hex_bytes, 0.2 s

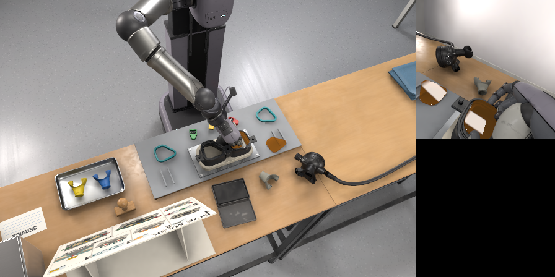R 166 1080 612, 47 86 20, 40 -1 -92, 31, tips 13 10 92, 13 69 91, 5 38 53, -8 36 47. Base. Camera 1163, 5 87 49, 100 -5 0

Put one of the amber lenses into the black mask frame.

7F77FB80A800800800CD78027C080F7F385881A800800800800800800800800800
